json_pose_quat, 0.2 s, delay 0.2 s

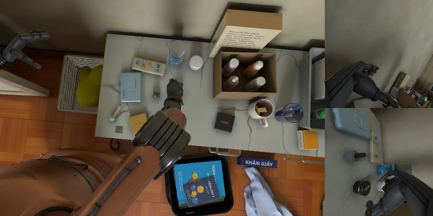R 486 -412 61, 16 -43 -89, 94 34 1, 39, tips 13 4 96, 13 74 96, 5 37 62, -8 34 55. L 534 33 291, -15 -99 -7, -97 16 -18, 81, tips 13 10 103, 18 -89 104, 3 -89 105, -11 -90 102. Camera 296 -359 1079, 12 1 -99, 9 -100 0
{"right": {"position": [0.486, -0.412, 0.061], "rotation": [0.197, 0.559, 0.794, -0.133], "gripper": 0.039, "thumb": [0.013, 0.004, 0.096], "index": [0.013, 0.074, 0.096], "middle": [0.005, 0.037, 0.062], "ring": [-0.008, 0.034, 0.055]}, "left": {"position": [0.534, 0.033, 0.291], "rotation": [0.477, 0.424, -0.594, 0.490], "gripper": 0.081, "thumb": [0.013, 0.010, 0.103], "index": [0.018, -0.089, 0.104], "middle": [0.003, -0.089, 0.105], "ring": [-0.011, -0.090, 0.102]}}

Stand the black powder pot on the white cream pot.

{"right": {"position": [0.486, -0.415, 0.035], "rotation": [0.174, 0.563, 0.799, -0.118], "index": [0.013, 0.074, 0.097], "ring": [-0.008, 0.034, 0.056]}}
